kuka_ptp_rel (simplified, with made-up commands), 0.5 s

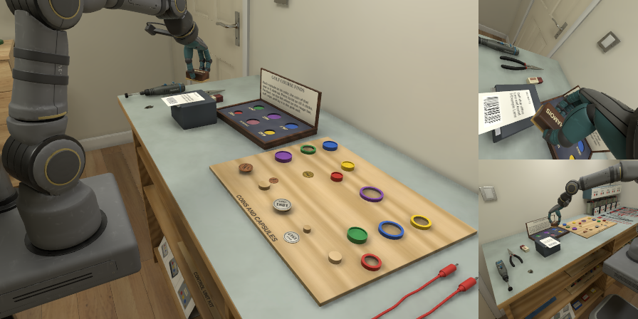R joints -31 9 6 94 -7 40 9, 453 297 169, 0 -1 -100, 85 53 0, 29, tips 13 18 104, 17 59 105, 3 60 105. Torso joints 475. Base. Camera 130 -636 456, 38 78 -50, 90 -44 0

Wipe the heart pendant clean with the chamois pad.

PTP_REL {A1 -15.94, A2 16.37, A3 -3.73, A4 -17.28, A5 -9.69, A6 3.64, A7 16.76}
GRIP(14.4)
